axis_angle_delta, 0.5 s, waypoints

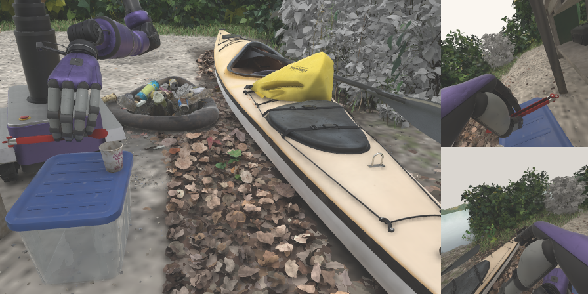R 692 204 840, 13 77 -63, 99 -4 15, 168, tips 26 -19 216, 37 182 218, 7 183 219, -22 184 213, -49 181 180. L 872 -7 405, 20 -24 -95, -94 24 -26, 13, tips 27 -60 216, 37 -98 217, 7 -100 217, -22 -114 212, -48 -118 191. Camera 1867 -45 778, -79 44 -43, 49 87 0

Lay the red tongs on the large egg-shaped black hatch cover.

right position: 0.0 0.0 0.0; rotation: 0.63 0.10 0.77 0.1; thumb: 0.0 0.0 0.0; index: 0.0 0.0 0.0; middle: 0.0 0.0 0.0; ring: 0.0 0.0 0.0; little: 0.0 0.0 0.0
left position: 0.0 0.8 0.2; rotation: -0.49 0.50 -0.71 0.8; gripper: 0.0; thumb: 0.1 -0.7 -0.1; index: -0.1 0.7 -0.1; middle: 0.0 0.4 0.0; ring: 0.0 0.0 0.0; little: -0.1 0.0 0.0
